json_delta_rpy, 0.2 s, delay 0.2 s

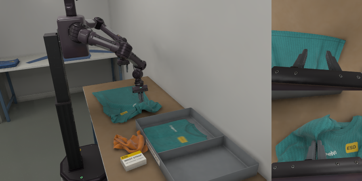R 463 -248 898, 0 -34 -94, -100 -3 1, 4. L 465 281 972, 0 0 -100, 100 2 0, 50. Base. Camera 14 -1662 1645, 25 88 -40, 95 -30 -5

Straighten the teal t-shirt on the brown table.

{"right": {"position": {"x": 0.2, "y": 4.4, "z": -15.2}, "rotation": {"roll": 1.8, "pitch": 0.1, "yaw": 0.0}, "grip": 0.00}}
